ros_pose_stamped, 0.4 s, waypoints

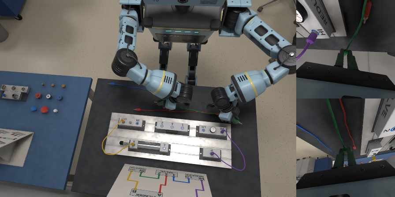R 452 -77 79, -4 -59 -80, 100 -5 -1, 12. L 513 316 80, 23 55 -81, -93 37 -1, 12. Base. Camera 856 5 1154, -36 -13 -92, -13 99 -9
right_pose: {position: {x: 0.4522, y: -0.0771, z: 0.0792}, orientation: {x: 0.688, y: 0.654, z: -0.231, w: 0.212}}
right_gripper: {position: 0.0118}
left_pose: {position: {x: 0.5131, y: 0.3162, z: 0.0795}, orientation: {x: -0.535, y: 0.785, z: 0.171, w: 0.261}}
left_gripper: {position: 0.0119}
base: {forward: 0.0000, left: 0.0000, turn_left: 0.000}

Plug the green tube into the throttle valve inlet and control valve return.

right_pose: {position: {x: 0.4770, y: -0.1022, z: 0.1760}, orientation: {x: 0.800, y: 0.586, z: -0.105, w: 0.070}}
right_gripper: {position: 0.0000}
left_pose: {position: {x: 0.5126, y: 0.2102, z: 0.1748}, orientation: {x: -0.649, y: 0.751, z: 0.077, w: 0.094}}
left_gripper: {position: 0.0000}
base: {forward: 0.0001, left: 0.0000, turn_left: 0.000}
